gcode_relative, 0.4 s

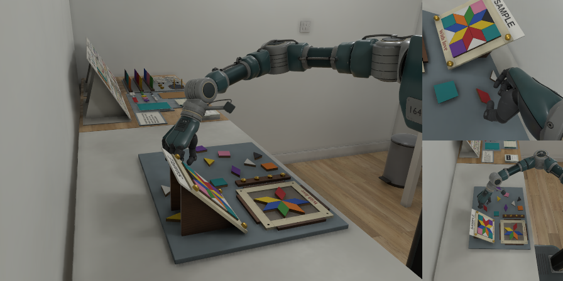R 607 -258 867, 0 -1 -100, 75 66 -1, 19, tips 16 23 107, 17 71 108, 7 43 74, -10 40 66, -21 39 59. Base. Camera 812 570 1287, -30 -88 -37, -95 31 2

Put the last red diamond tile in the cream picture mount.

G91 G1 X-0.8 Y0.1 Z-13.4 A0.1 B0.0 C4.2 S19.4
